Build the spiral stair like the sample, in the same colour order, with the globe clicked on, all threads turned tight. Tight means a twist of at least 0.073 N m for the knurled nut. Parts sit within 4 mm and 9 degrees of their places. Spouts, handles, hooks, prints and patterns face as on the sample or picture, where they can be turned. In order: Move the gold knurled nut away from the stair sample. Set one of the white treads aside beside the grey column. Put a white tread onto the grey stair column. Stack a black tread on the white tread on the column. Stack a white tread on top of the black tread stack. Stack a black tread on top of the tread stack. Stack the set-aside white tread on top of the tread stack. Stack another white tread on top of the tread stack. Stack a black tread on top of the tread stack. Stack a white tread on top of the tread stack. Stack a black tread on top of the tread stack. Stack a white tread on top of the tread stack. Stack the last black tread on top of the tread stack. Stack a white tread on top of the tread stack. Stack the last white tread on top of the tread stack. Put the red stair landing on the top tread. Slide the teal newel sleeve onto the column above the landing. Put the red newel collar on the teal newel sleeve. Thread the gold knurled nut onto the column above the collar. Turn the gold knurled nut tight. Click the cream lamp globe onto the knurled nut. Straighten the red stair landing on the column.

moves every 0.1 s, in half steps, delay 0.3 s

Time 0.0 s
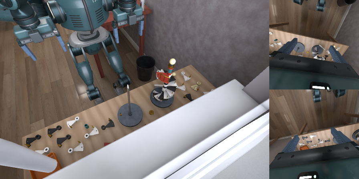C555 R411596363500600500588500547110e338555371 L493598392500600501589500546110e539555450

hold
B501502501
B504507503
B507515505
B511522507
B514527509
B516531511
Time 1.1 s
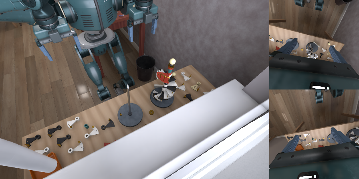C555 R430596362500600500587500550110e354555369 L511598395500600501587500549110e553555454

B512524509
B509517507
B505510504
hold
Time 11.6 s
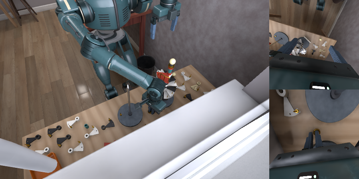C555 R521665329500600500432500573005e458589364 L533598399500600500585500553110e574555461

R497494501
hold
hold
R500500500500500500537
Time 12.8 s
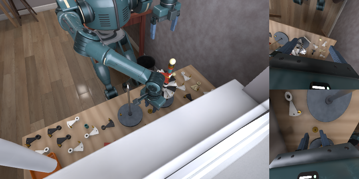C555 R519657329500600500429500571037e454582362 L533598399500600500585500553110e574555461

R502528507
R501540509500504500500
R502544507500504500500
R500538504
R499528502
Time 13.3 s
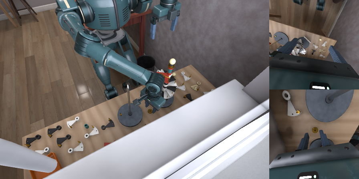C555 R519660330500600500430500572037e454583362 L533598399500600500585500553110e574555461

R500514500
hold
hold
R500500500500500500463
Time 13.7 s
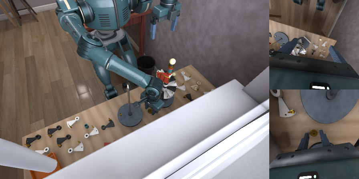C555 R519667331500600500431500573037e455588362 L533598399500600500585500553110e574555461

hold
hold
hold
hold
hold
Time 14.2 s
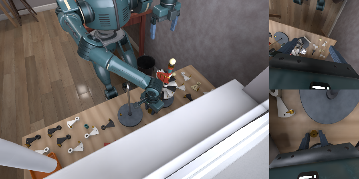C555 R519668331500600500431500573027e456588362 L533598399500600500585500553110e574555461

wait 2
R500486500
R500466500
R498438499500498500500
R494414500500494500500
R487398501500482500500
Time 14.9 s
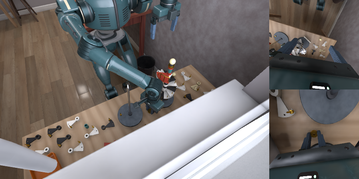C555 R519667331500600500431500573022e455588362 L533598399500600501585500553110e574555461

R477394504502470501500
R467396508502466501500
R459404518500470500500
R441438537499488502500
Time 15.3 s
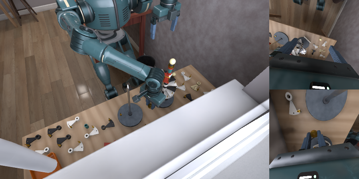C555 R518650331500600499427501568022e451577361 L533598399500600500585500553110e574555461

R424480556501510503500
R419516565502528501500e415460493
R423538566502536501500e428470498
R424548558502540501500
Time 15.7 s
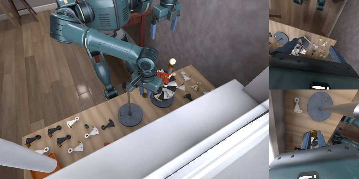C555 R509631335500600499415501553022e439564359 L533598399500600500585500553110e574555461

R426548542502540501500
R426548519502540501500e439512491
R427546495502538501500e435530485
R429546462502536501500e431544484
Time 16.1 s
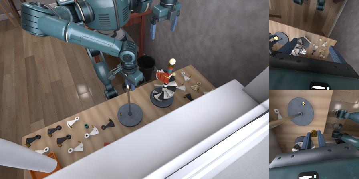C555 R492637349500600499430501571022e422557358 L533598399500600500585500553110e574555461

R433542435500536500500e435552485
R438540422500534500500e442558488
R443538420500532500500e454550493
R455544433500524500500
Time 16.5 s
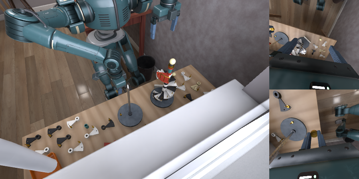C555 R477647347500600500453500588022e408562355 L533598399500600500585500553110e574555461

R472548455498514499500e490536494
R487552478497506501500e497542492
R497554492
R500542500500500500500
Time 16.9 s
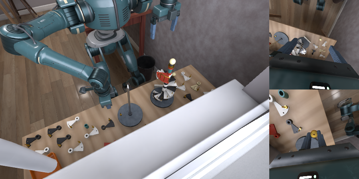C555 R464656332500600501475499597022e399573353 L533598399500600500585500553110e574555461

R501524503
R500510500
hold
R500502500
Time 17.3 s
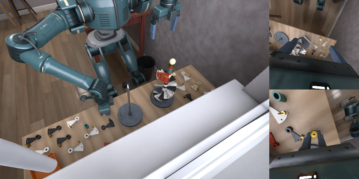C555 R463667329500600500477500597022e399580352 L533598399500600500585500553110e574555461

hold
R500502500500500500515
hold
hold
hold
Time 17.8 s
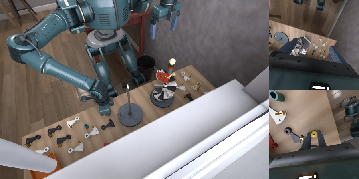C555 R463668329500600500477500597022e399580352 L533598399500600500585500553110e574555461

hold
hold
R500486500500500500496
R500468500
R500444500500498500500
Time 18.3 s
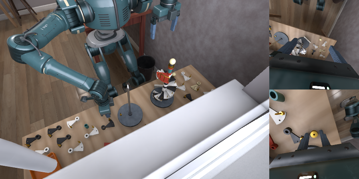C555 R463668329500600500477500597037e399581352 L533598399500600500585500553110e574555461

R499428497499494502500
R501424492498484506500
R501434486498472510500
R501444481497466514500
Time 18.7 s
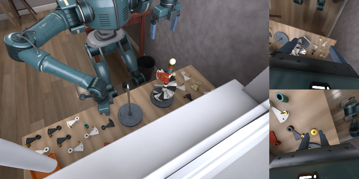C555 R463662329500600500477500597033e398578352 L533598399500600500585500553110e574555461

R502446479495464513500
R501446481493464512500e518470505
R499446480491464512500e514466508
R500448478491464512500e512472507
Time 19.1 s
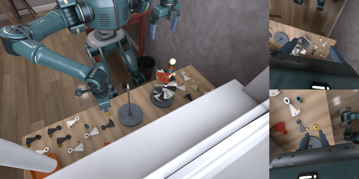C555 R463647326494600497460500592033e399572353 L533598399500600501585500553110e574555461

R502446479492464510500
R502446479490466509500
R502446479490466509500
R502448479490464509500
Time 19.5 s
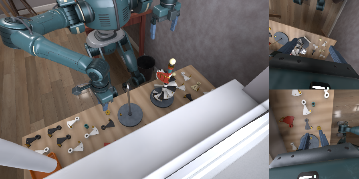C555 R463636322487599489437500578033e402566355 L533598399500600501585500553110e574555461

R504446480488464508500
R501446481486464508500
R503446482487464506500
R502446479487466506500
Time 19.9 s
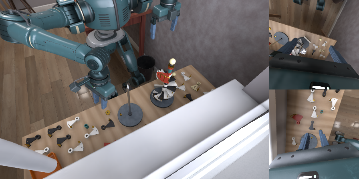C555 R463624317485597479419500558033e402561356 L533598399500600500585500553110e574555461

R502446479488466504500
R504446480488464504500
R505448481486464503500
R505452482487464501500e480486512
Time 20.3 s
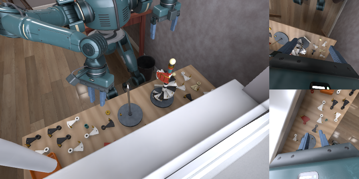C555 R464612313487593466406500535033e401558358 L533598399500600500585500553110e574555461

R505458482487464501500
R507466483487466501500
R511474483486464499500
R512484485486464497500
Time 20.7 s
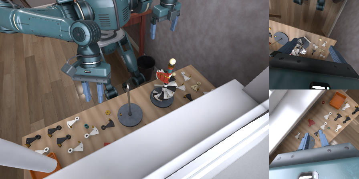C555 R465601309496589455400500509033e397555360 L533598399500600500585500553110e574555461

R513494488488464498500
R518506488488464498500
R521516489487464495500
R523528492488466493500
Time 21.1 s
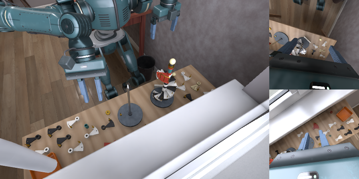C555 R467595306510584447402500482033e391556361 L533598399500600500585500553110e574555461

R524542494488464493500
R527558496488464493500e478532496
R530570499488466491500
R532578500490464492500
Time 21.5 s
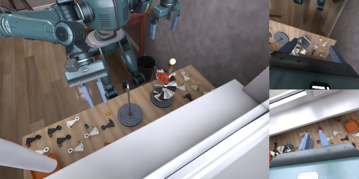C555 R471598303526579444410500457033e386561361 L533598399500600500585500553110e574555461

R532582500491464490500
R532582500491464490500
R532582500492464488500e504536491
R530580499492466488500
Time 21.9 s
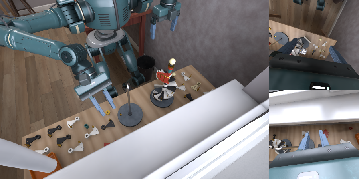C555 R477613303545572447424500435033e383569359 L533598399500600500585500553110e574555461

R530580499492466488500
R530578499494466489500
R531576497494468489500e515582489 Le500500500
R529572496494468489500e513608494
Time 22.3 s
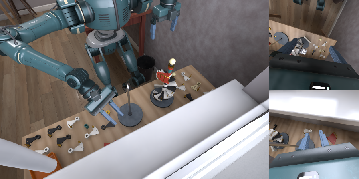C555 R484630302563565457444500417033e384577357 L533598399500600500585500553110e574555461

R525574497494468489500
R522558500495474490500
R514542501497482492500
R508520501498490495500
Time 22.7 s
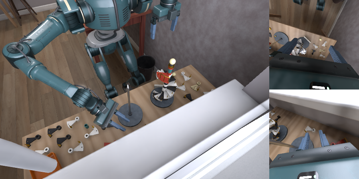C555 R490647302576558472466500406033e387594355 L533598399500600500585500553110e574555461

hold
hold
R499500502
hold
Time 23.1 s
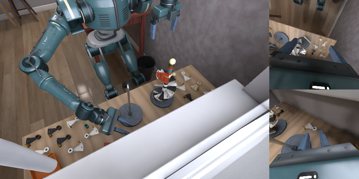C555 R494657302583553482479500402033e391608356 L533598399500600500585500553110e574555461

hold
R510504497500498500500
R521510495500496500500
R540520492500492500500
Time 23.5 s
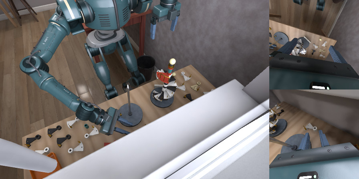C555 R494657302583553483479500402033e391608356 L533598399500600500585500553110e574555461

R550524487499490502500
R547526488499492502500
R538524491500494500500
R524522494
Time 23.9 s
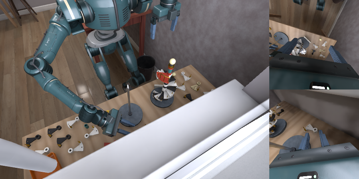C555 R498659301584553485483500402033e396611355 L533598399500600500585500553110e574555461

R514516497
R504510500500500500500
hold
hold
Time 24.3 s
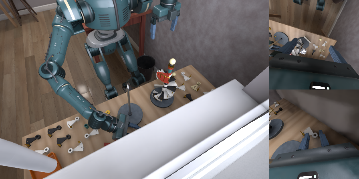C555 R506664299584553490488500401033e407615355 L533598399500600500585500553110e574555461

R500500500500500500467
hold
hold
hold
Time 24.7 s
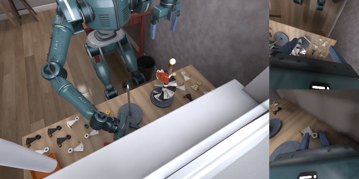C555 R507665299584553490488500401033e409616355 L533598399500600500585500553110e574555461

hold
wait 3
R500500500500500500515
hold
hold
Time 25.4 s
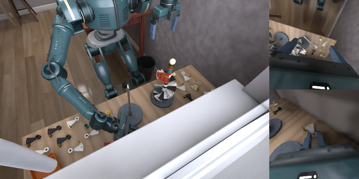C555 R507665299584553490488500401018e409616355 L533598399500600500585500553110e574555461

hold
hold
hold
R505500498
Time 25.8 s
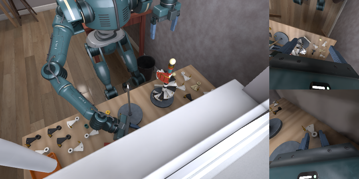C555 R507665299584553490488500401033e409616355 L533598399500600500585500553110e574555461

R510500497500500500467
hold
hold
hold
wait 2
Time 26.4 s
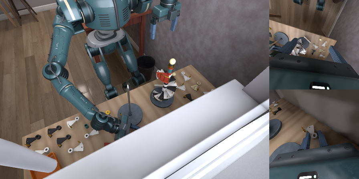C555 R508665299584553490488500401022e410616355 L533598399500600500585500553110e574555461

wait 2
R497488501
R490472503
R470450505
R450436513
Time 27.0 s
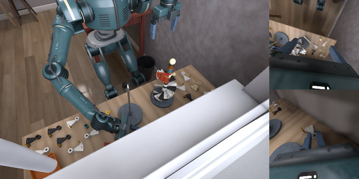C555 R508665299584553490488500401018e410616355 L533598399500600500585500553110e574555461

R428446530500502500500
R414466546502504501500
R406480554503506499500
R407484556501504498500
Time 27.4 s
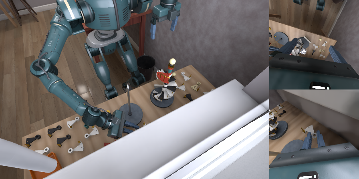C555 R500654301584553489487500401018e401610354 L533598399500600500585500553110e574555461

R414488567500502500500
R429490578500498500500
R471498592502492501500e452476531
R513506599500484500500
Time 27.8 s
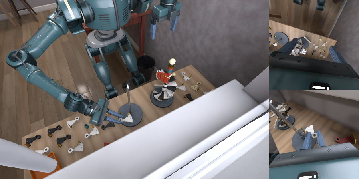C555 R481650312584553485483500401018e377604360 L533598399500600501585500553110e574555461

R551510595500480500500
R572514586500478500500
R582514577500476500500
R579516574500478500500
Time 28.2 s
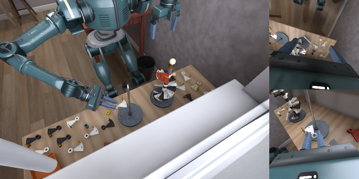C555 R477649332584553491490500400018e366599367 L533598399500600501585500553110e574555461

R561526558500484500500
R540538539500490500500
R519548516500494500500
R506554507
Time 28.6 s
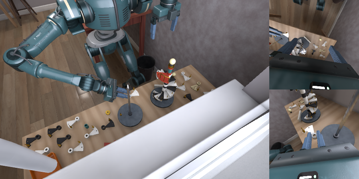C555 R494653348585553505506500400018e375602361 L533598399500600500585500553110e574555461

R500542500
R499526497
hold
R500504500
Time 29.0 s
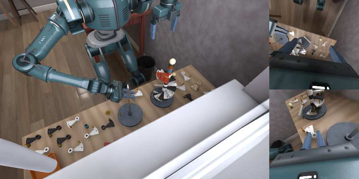C555 R497663352584553509510500401018e382607359 L533598399500600500585500553110e574555461

hold
hold
R500500500502500501514
hold
R500500500
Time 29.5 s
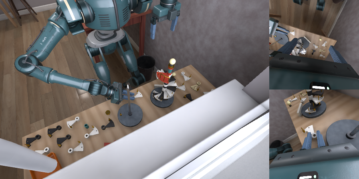C555 R497665352584553508510500401018e382609359 L533598399500600500585500553110e574555461

hold
hold
hold
R488492498 L502504501502490501460
R474484496 L502510501503480503460
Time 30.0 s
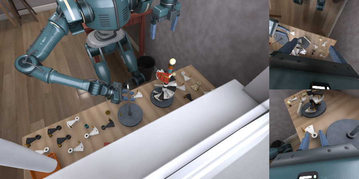C555 R497665352584553509510500401032e382610359 L533598399500600500585500553110e574555461

R450470496 L504514500505470504460
R434464494500502500500 L504516500507466505460
R421468476499508502500e432466536 L504518500506462507460
R415480460499514502500e438464538 L506518500506462507460
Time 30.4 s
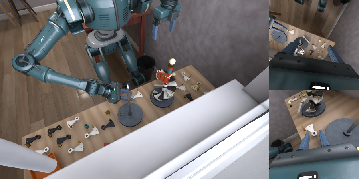C555 R493663351584553509510500401032e379609360 L533599399498600502579500561092e574555461

R409488447500520504500e438464543 L506516500506462507463
R405496440502524507500 L504516500505462508500
R403498434502528507500 L504518500503462508500
R403500434502528507500 L506518500503464508500
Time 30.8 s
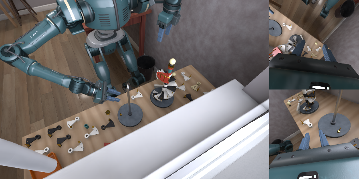C555 R476657345584554502502500400032e366602368 L535603399493600506560500580056e575557461

R401500434500526506500 L504518500503464508500e508504514
R401500434502526507500 L505516498503462510500
R403500434502528507500 L505516498501462509500
R403498434502528507500 L506518500501462509500
